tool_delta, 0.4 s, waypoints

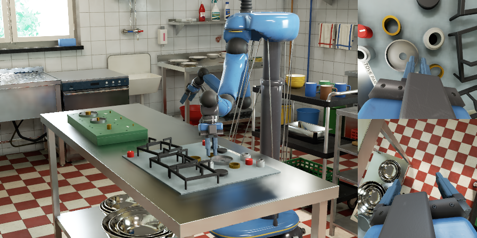R 42 615 3189, -48 82 30, 52 0 85, 94. L 129 601 1965, 4 97 -25, -99 0 -14, 17. Base. Camera 650, 0 23 97, 100 1 0

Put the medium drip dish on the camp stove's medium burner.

R500500500 L496503520 B500500500
